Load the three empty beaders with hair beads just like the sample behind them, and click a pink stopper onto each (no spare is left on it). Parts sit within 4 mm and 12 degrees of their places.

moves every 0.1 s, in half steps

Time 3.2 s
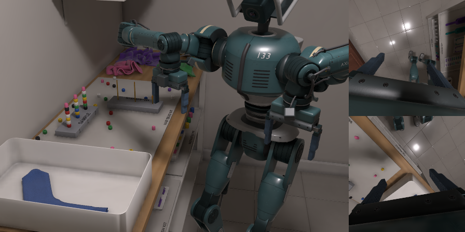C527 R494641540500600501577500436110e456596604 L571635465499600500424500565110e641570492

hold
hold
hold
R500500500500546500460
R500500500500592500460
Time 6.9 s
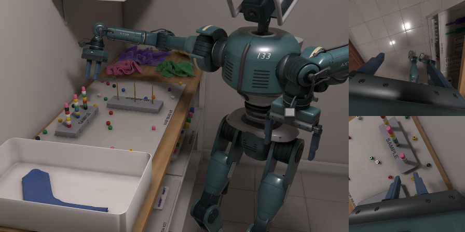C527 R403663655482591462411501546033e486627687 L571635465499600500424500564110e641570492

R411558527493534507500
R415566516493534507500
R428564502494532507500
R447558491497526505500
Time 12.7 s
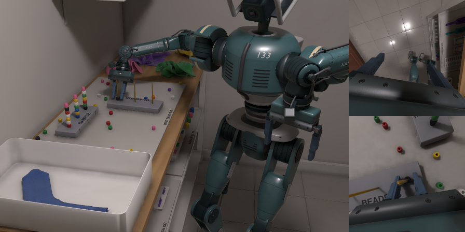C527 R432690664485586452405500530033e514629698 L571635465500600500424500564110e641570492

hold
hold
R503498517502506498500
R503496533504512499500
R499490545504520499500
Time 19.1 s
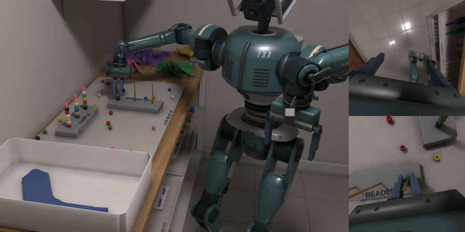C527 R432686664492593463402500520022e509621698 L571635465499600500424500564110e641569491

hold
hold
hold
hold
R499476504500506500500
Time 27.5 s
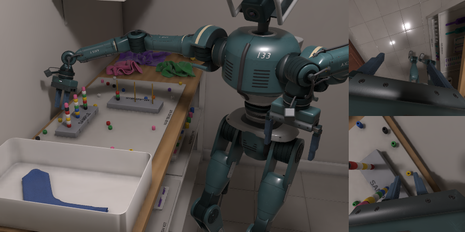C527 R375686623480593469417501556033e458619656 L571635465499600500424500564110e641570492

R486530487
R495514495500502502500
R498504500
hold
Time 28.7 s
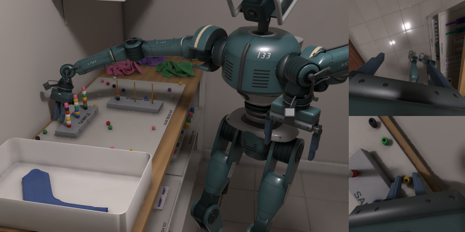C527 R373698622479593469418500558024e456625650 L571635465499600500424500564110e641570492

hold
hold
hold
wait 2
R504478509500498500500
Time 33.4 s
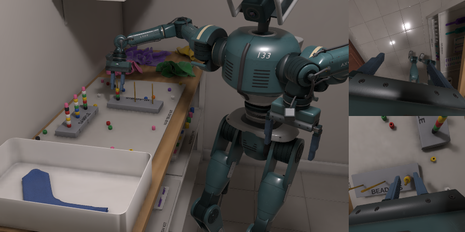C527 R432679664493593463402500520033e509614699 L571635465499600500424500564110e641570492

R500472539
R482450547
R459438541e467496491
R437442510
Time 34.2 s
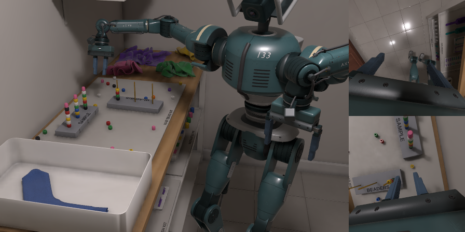C527 R410661664493593463402500520033e490611691 L571635465500600500424500564110e641570491

R428494430500502500500
R430500425496508501500
R432504421493514503500
R435510418491518504500
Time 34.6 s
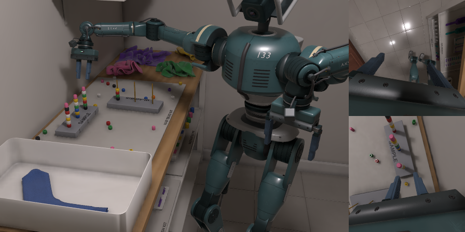C527 R395660648491592461403501525033e475612680 L571635465500600500424500564110e641570491

R439514416491520504500
R444518415491522504500
R446522414491520504500
R448528414491520504500
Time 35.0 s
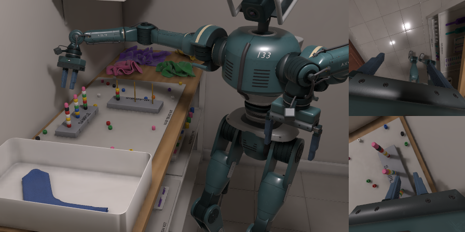C527 R382664629482589457408500540033e466614669 L571635465499600500424500564110e641570491

R452534415491520506500
R457542418491520506500
R459546420491520506500
R461552423491520506500
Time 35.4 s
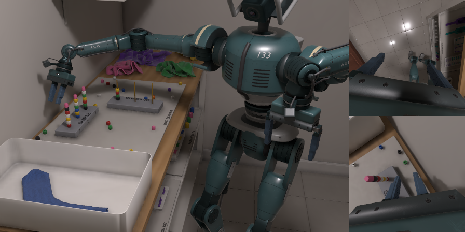C527 R372673611472585455415500553033e459618658 L571635465499600500424500564110e641570491

R466558428493520507500e476518448
R471558441495518505500
R474550456495514505500
R483542474495510503500
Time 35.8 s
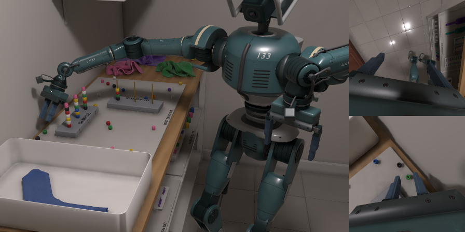C527 R366686597463581455423500564033e455623647 L571635465499600500424500564110e641570492

R489526485497506504500
R495512495
R498504498500502500500
hold
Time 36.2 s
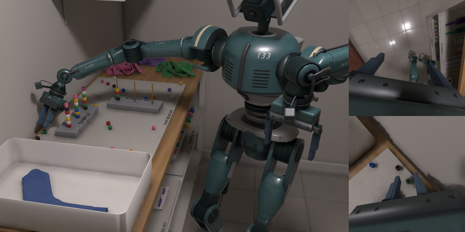C527 R364689595460580455425500566033e455625644 L571635465499600500424500564110e641570492

hold
R500526500
R502550500
R500544498
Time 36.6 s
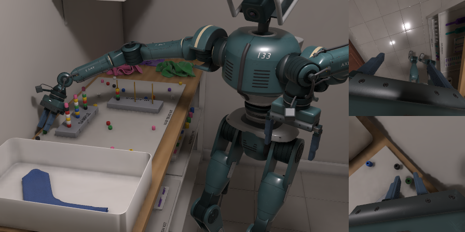C527 R364695595460580455425500566033e454628642 L571635465499600500424500564110e641570492

R500520500500500500474
hold
hold
hold
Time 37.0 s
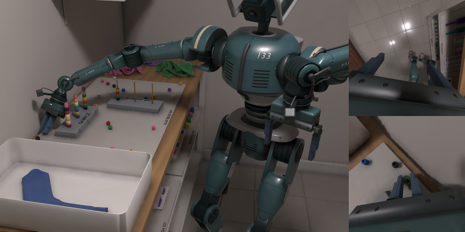C527 R364697595460580455425500566017e454629641 L571635465499600500424500564110e641570492

hold
hold
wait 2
R505478507500498500500
R513452517500494500500
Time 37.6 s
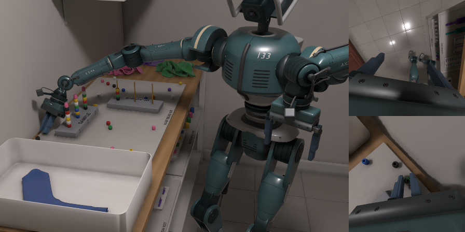C527 R365696596461580455425500566016e455628643 L571635465500600500424500564110e641570492

R520432535500490500500
R525422546498488500500
R531422557498486500500
R536428564500486500500
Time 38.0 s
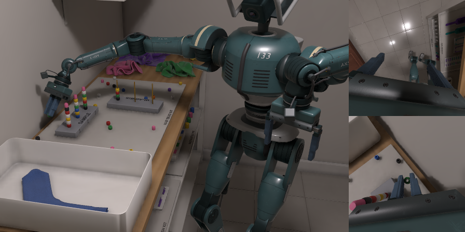C527 R370680605464580452420500559016e459620657 L571635465500600500424500564110e641570492

R541436569500486500500
R545444572500486500500
R549452573500486500500
R554458576500486500500
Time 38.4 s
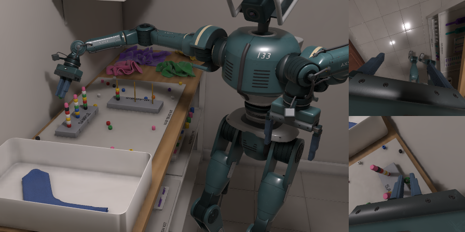C527 R378668619468580449415499552016e468614672 L571635465500600500424500564110e641570492

R558466575500486500500
R562472576500486498500
R567478575500488498500e557488550
R571484573500490500500e565494552
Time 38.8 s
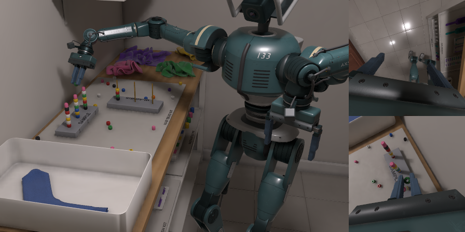C527 R393660638474580446409500542016e481610685 L571635465500600500424500564110e641570492

R574488570
R574494568
R576500568500498498500
R579502565
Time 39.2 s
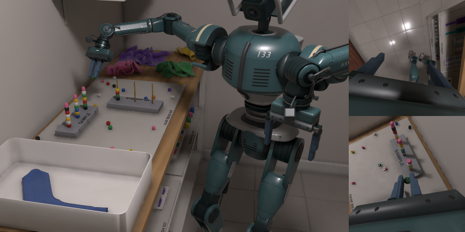C527 R408659651475580445408499540016e498608695 L571635465500600500424500564110e641569491

R581506561
R580508559
R572510549
R562514539e563506511
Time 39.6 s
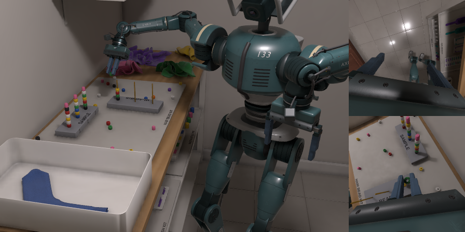C527 R427660666476580445408500540016e515607700 L571635465499600500424500564110e641569491

R544512525e542510506
R528510514
R511506504
hold
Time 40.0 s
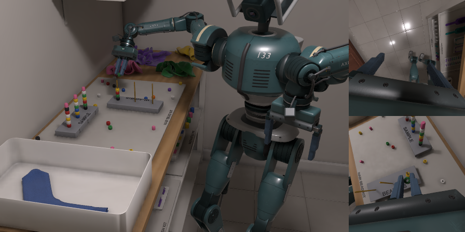C527 R434662670476580445408500539016e522608701 L571635465499600500424500564110e641570492

R500500500
hold
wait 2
R488502477
R482506458
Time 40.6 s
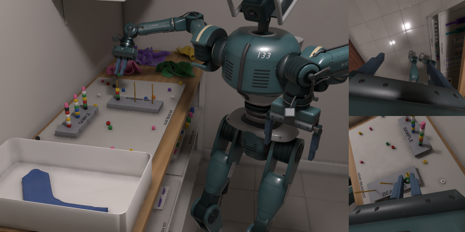C527 R433662668476580445408500539016e521608701 L571635465499600500424500564110e641570492

R486510467
R496512491
R500518500
R500524500
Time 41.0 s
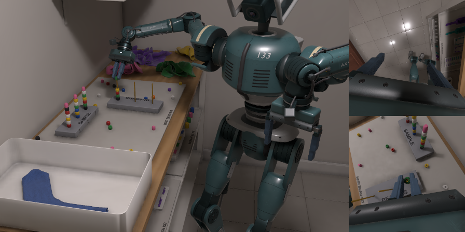C527 R432665664476580445408500539016e519609700 L571635465499600500424500564110e641570492

R498534500
R500540500
R500534500
R500524502500500500517
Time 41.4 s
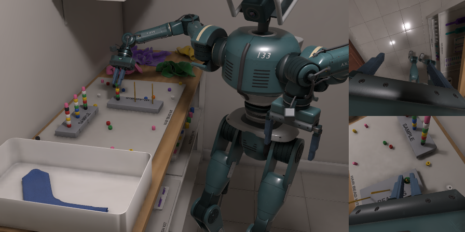C527 R432673664476580444408500539016e518611700 L571635465499600500424500564110e641570492

R500512500
R500504500
hold
hold
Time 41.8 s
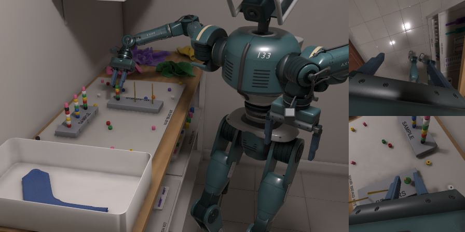C527 R431674664476580444408500539033e517612700 L571635465499600500424500564110e641570492

hold
R489494482
R479488463502498500500
R468492438502494498500
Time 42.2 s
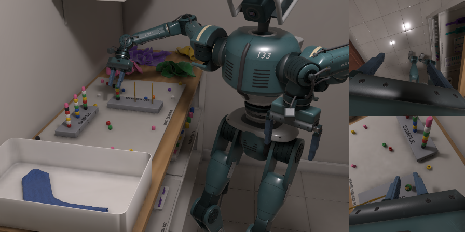C527 R428673658477580445408500538033e514611700 L571635465499600500424500564110e641570492

R459500418502494498500e440502486
R459508408502492498500
R462510407502492500500
R466510405504492501500
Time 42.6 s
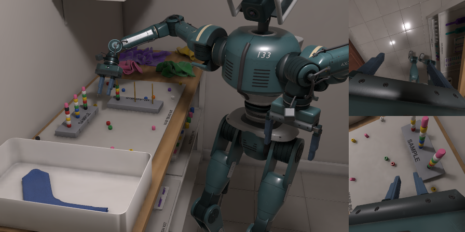C527 R421675641481581445406500533033e500611696 L571635465500600500424500564110e641570491

R468510406502492498500
R472512407502492498500
R475514403502494500500
R477514403504494501500
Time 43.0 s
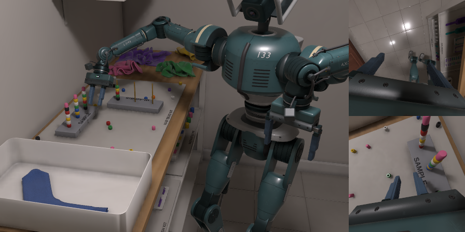C527 R414678617485583446404500527033e484611687 L571635465500600500424500564110e641570491

R479516404504492501500
R481516402502492500500
R485516401502492498500
R489516402502492498500
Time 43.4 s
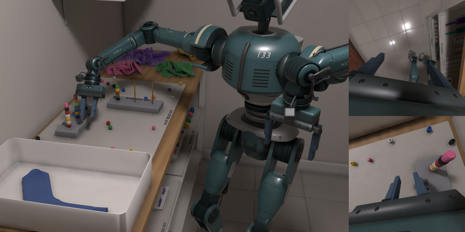C527 R410681595489584447402500521033e471614675 L571635465499600500424500564110e641570491

R491518402502492500500
R495518401504494501500
R497518402504494501500
R501520402502492500500
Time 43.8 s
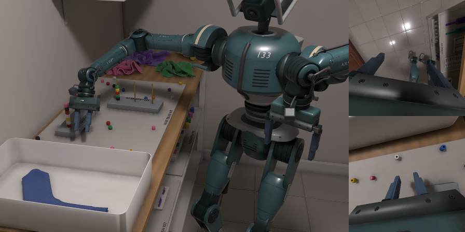C527 R409686574492586449401500515033e460618660 L571635465499600500424500564110e641570491

R505520405502492500500e464510423
R509518416502494500500e473506431
R508514430502496500500e481512441
R509516453502496500500e490510459
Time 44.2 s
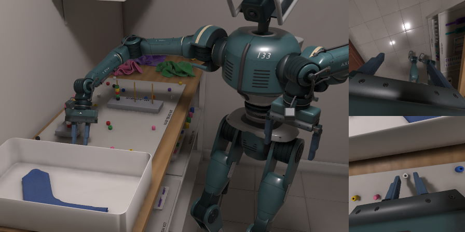C527 R411690556495587450401500510033e454621645 L571634465499600500424500564110e641570492

R506512471
R503506486500498500500
hold
hold
hold
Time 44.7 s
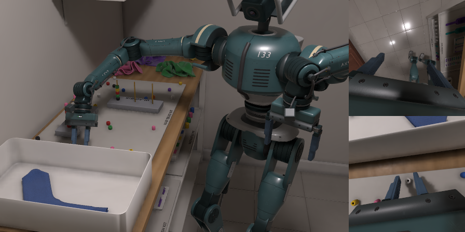C527 R411691554495587450400500509033e454622641 L571635465500600500424500564110e641570491

R500522502
R500540502
R502536502
R500518502500500500474
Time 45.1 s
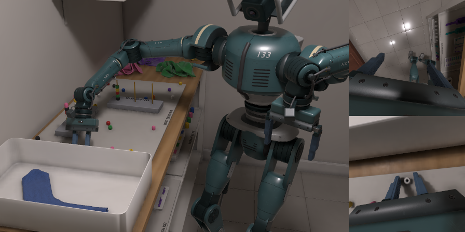C527 R412697554496587450400500509033e454624640 L571635465500600500424500564110e641570491

hold
hold
hold
hold
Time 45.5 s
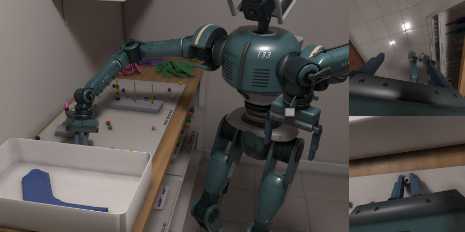C527 R411698554495587450400500509016e454624640 L571635465499600500424500564110e641570491

R504476509500496500500
R509450518500492500500
R514428529500486500500
R521416537500480500500
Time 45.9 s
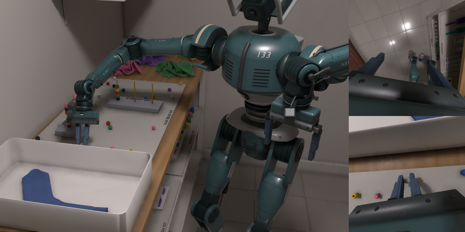C527 R413688558498587450400500503015e455621646 L571635465499600500424500564110e641570491

R525408540500478500500
R527408538500476500500
R529410538500476498500
R529412538500476498500
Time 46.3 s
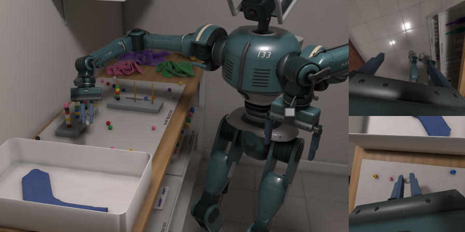C527 R419668566507586450401500486015e458616656 L571635465500600500424500564110e641570491

R522430533500480500500
R516450524500486500500
R508472512
R504492503
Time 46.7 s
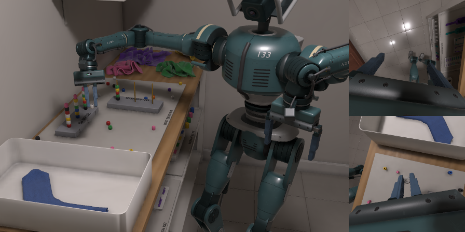C527 R423656572512586451403500475015e460614660 L571635465499600500424500564110e641570491

hold
hold
B499500499
B496497489
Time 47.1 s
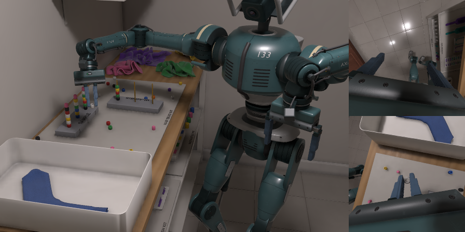C527 R423656572512586451403500476015e460614660 L571635465499600500424500565110e641570491

B490493472
B484490455
B481488446
B480487444
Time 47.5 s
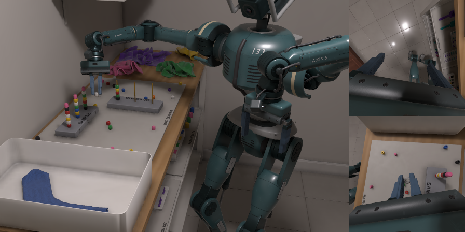C527 R422656603505586450401500490015e470614681 L554635476499600500434500575110e629570492

B483488451
B488492466
B494496484
B496497488
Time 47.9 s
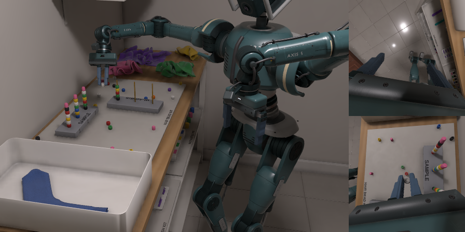C527 R424656623500586449400500499015e480614700 L544635485500600500441500580110e618569494

B493492475
B488487457
B484483446
B483482444
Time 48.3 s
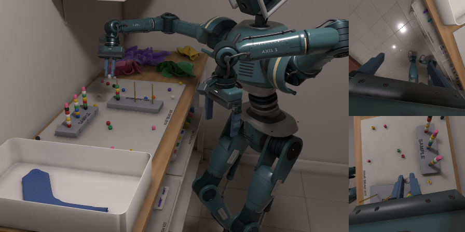C527 R428656653494586450401500512015e492614717 L528635499500600500452500588110e606570498

B485484451
B489489465
B495495484
hold
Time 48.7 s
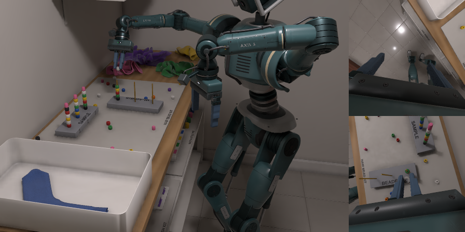C527 R433656672489586450402500521015e505614734 L520634510499600500460500592110e594569503

hold
hold
hold
hold
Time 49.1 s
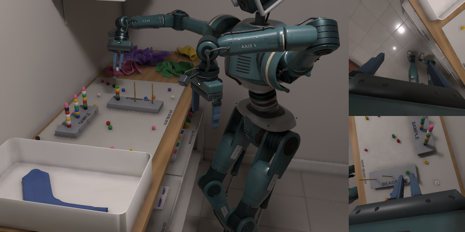C527 R433656671490586451402500520015e505614733 L520635510499600500459500591110e594570503

hold
hold
hold
R500516502
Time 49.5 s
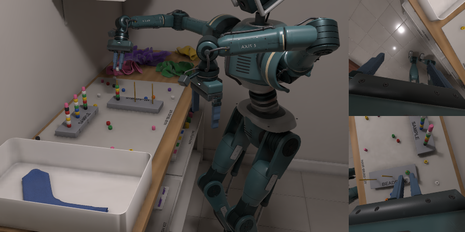C527 R433656671490586451402500520015e505614733 L520635509499600500459500591110e594570503

R500532502
R500532498
R499520496500498500500
R499510496
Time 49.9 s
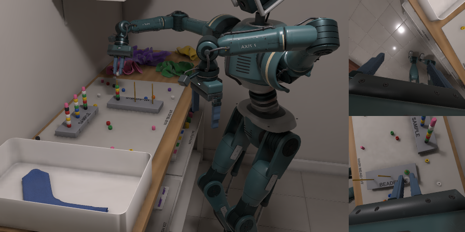C527 R433662670490586451402500520015e505615733 L520635510499600500459500591110e594570503

hold
hold
hold
R497504475
R493508454
